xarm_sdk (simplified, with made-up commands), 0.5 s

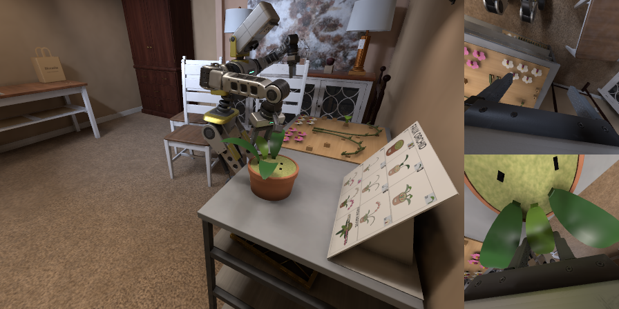R 347 -546 916, -29 24 -93, -65 -76 1, 45. L 302 279 1046, 14 0 -99, 0 100 0, 110. Base. Camera 557 -1261 1244, -36 81 -46, 91 41 0
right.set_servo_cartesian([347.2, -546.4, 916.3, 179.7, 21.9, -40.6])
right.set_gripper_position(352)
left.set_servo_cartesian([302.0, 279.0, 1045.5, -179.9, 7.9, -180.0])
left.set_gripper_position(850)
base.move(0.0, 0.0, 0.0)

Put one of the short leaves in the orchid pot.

right.set_servo_cartesian([347.0, -545.9, 911.2, 179.6, 21.6, -40.2])
right.set_gripper_position(429)
left.set_servo_cartesian([301.9, 279.2, 1045.5, -179.9, 7.9, -180.0])
